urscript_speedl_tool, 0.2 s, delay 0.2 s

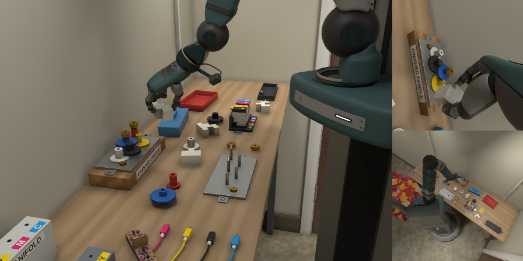R -98 345 952, -12 90 41, -97 -2 -25, 25, tips 15 19 124, 15 73 125, 6 45 63. Base. Camera 499, -1 40 92, 100 3 0

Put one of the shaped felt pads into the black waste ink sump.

speedl(in_tool([-0.175, -0.147, 0.071, 0.27, 0.09, 0.64]), a=5)
rq_move(228)
set_thumb([0.000, 0.000, 0.000])
set_index([0.000, 0.000, 0.000])
set_middle([0.000, 0.000, 0.000])
set_base([0.000, 0.000, 0.00])
